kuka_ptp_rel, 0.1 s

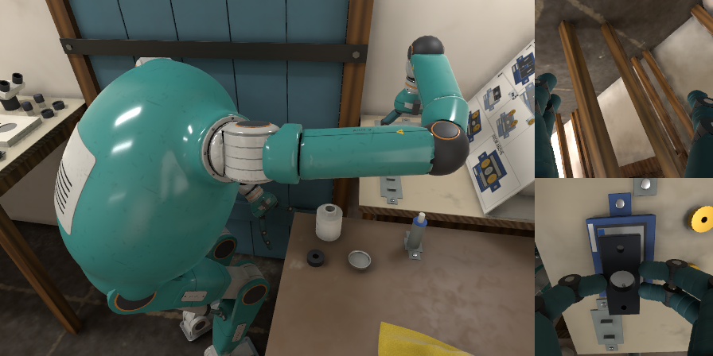R joints 110 68 -57 94 -88 101 -84, 567 -221 809, 0 1 -100, 71 -70 -1, 28, tips 0 -24 129, 12 21 130, -12 21 131. L joints 22 25 -42 115 17 -47 -138, 310 -29 457, 32 -62 -72, 92 2 40, 126, tips 0 75 145, 12 -74 147, -12 -74 147. Torso joints 271. Base. Camera -152 -727 1353, 39 67 -63, 84 -53 -5

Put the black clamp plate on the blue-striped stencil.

R: PTP_REL {A1 -0.04, A2 0.00, A3 -0.03, A4 -0.07, A5 -0.05, A6 -0.05, A7 -0.08}
R: GRIP(12.9)
